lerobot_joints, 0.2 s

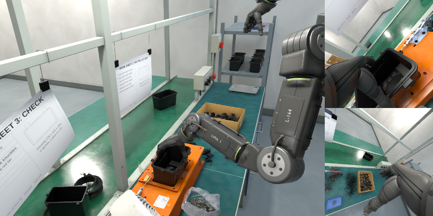R joints 139 8 -113 101 98 -67 89, 474 57 1345, 0 0 -100, 100 0 0, 81, tips 13 -10 103, 18 89 104, 3 90 105, -11 90 102, -24 88 86. L joints -23 20 25 111 7 -63 26, 347 476 924, -2 8 -100, -79 -62 -3, 81, tips 13 13 101, 17 -99 98, 4 -94 103, -11 -94 100, -23 -90 84. Torso joints 906. Camera -404 786 1502, 86 -31 -41, -35 -93 -3
{"right_j1.pos": 138.7, "right_j2.pos": 8.1, "right_j3.pos": -113.0, "right_j4.pos": 101.0, "right_j5.pos": 98.0, "right_j6.pos": -67.2, "right_j7.pos": 88.8, "right_grip.pos": 100, "right_thumb_x.pos": 12.5, "right_thumb_y.pos": -10.3, "right_thumb_z.pos": 103.3, "right_index_x.pos": 17.8, "right_index_y.pos": 89.0, "right_index_z.pos": 104.3, "right_middle_x.pos": 3.3, "right_middle_y.pos": 89.6, "right_middle_z.pos": 105.3, "right_ring_x.pos": -10.6, "right_ring_y.pos": 89.9, "right_ring_z.pos": 102.2, "right_little_x.pos": -23.7, "right_little_y.pos": 87.8, "right_little_z.pos": 85.8, "left_j1.pos": -22.7, "left_j2.pos": 20.1, "left_j3.pos": 24.8, "left_j4.pos": 111.0, "left_j5.pos": 6.7, "left_j6.pos": -62.6, "left_j7.pos": 26.4, "left_grip.pos": 100, "left_thumb_x.pos": 12.5, "left_thumb_y.pos": 13.5, "left_thumb_z.pos": 101.1, "left_index_x.pos": 17.5, "left_index_y.pos": -99.0, "left_index_z.pos": 97.6, "left_middle_x.pos": 3.6, "left_middle_y.pos": -94.4, "left_middle_z.pos": 102.6, "left_ring_x.pos": -11.1, "left_ring_y.pos": -93.7, "left_ring_z.pos": 100.3, "left_little_x.pos": -23.2, "left_little_y.pos": -89.5, "left_little_z.pos": 83.9, "t1.pos": 905.7}

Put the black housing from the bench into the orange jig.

{"right_j1.pos": 138.6, "right_j2.pos": 8.1, "right_j3.pos": -113.0, "right_j4.pos": 101.0, "right_j5.pos": 98.0, "right_j6.pos": -67.2, "right_j7.pos": 88.8, "right_grip.pos": 100, "right_thumb_x.pos": 12.5, "right_thumb_y.pos": -10.3, "right_thumb_z.pos": 103.3, "right_index_x.pos": 17.8, "right_index_y.pos": 89.0, "right_index_z.pos": 104.3, "right_middle_x.pos": 3.3, "right_middle_y.pos": 89.6, "right_middle_z.pos": 105.3, "right_ring_x.pos": -10.6, "right_ring_y.pos": 89.9, "right_ring_z.pos": 102.2, "right_little_x.pos": -23.7, "right_little_y.pos": 87.8, "right_little_z.pos": 85.8, "left_j1.pos": -21.7, "left_j2.pos": 20.7, "left_j3.pos": 24.3, "left_j4.pos": 108.9, "left_j5.pos": 7.7, "left_j6.pos": -62.8, "left_j7.pos": 26.0, "left_grip.pos": 100, "left_thumb_x.pos": 10.6, "left_thumb_y.pos": 1.9, "left_thumb_z.pos": 104.0, "left_index_x.pos": 18.1, "left_index_y.pos": -95.1, "left_index_z.pos": 99.6, "left_middle_x.pos": 3.9, "left_middle_y.pos": -90.4, "left_middle_z.pos": 103.7, "left_ring_x.pos": -9.8, "left_ring_y.pos": -85.6, "left_ring_z.pos": 102.6, "left_little_x.pos": -23.4, "left_little_y.pos": -88.8, "left_little_z.pos": 84.5, "t1.pos": 905.7}
